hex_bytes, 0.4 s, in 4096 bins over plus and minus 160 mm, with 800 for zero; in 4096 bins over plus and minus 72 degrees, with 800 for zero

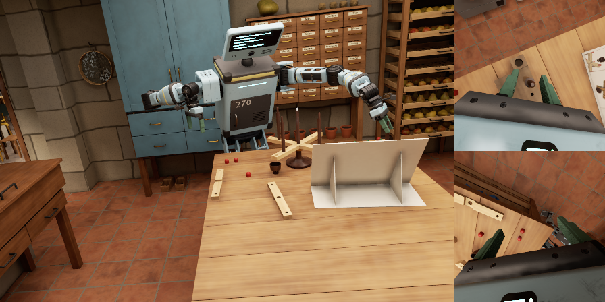R -223 540 1758, 0 100 0, -60 0 80, 110. L 734 605 1625, 38 87 -30, -61 0 -79, 44. Base. Camera 1567, -4 36 93, 99 11 0

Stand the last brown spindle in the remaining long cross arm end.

8008008008008008000007CD7FB8E48007FC800FFF800800800
